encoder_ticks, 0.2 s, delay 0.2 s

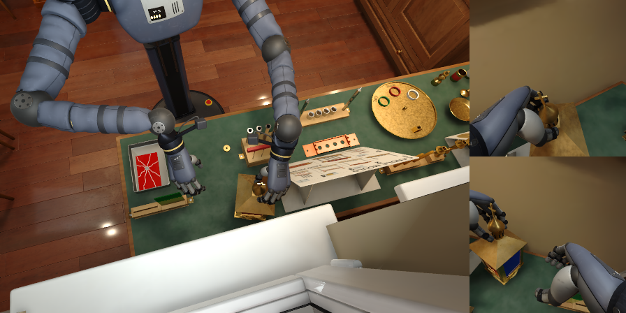R joints 80 40 -89 103 43 -67 100, 617 -114 265, 13 33 -93, 93 -36 0, 56, tips 15 11 124, 21 82 125, 4 83 125, -13 82 122, -28 84 109. L joints 64 11 -46 55 55 -58 19, 734 32 259, -5 -37 -93, -97 25 -5, 39, tips 15 -19 125, 21 -75 125, 4 -72 125, -12 -69 122, -28 -73 110. Torso joints 809. Camera 858 -156 1074, -29 19 -94, 45 89 4
2963,2502,1030,3218,2540,1288,3191,56,15,11,124,21,82,125,4,83,125,-13,82,122,-28,84,109,2774,2178,1522,2672,2679,1387,2263,39,15,-19,125,21,-75,125,4,-72,125,-12,-69,122,-28,-73,110,809

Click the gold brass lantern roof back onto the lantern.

2963,2502,1030,3218,2540,1288,3191,57,15,11,124,21,82,125,4,83,125,-13,82,121,-28,85,109,2774,2178,1522,2671,2679,1387,2263,56,15,-11,125,21,-83,125,4,-82,126,-12,-83,122,-28,-84,109,809
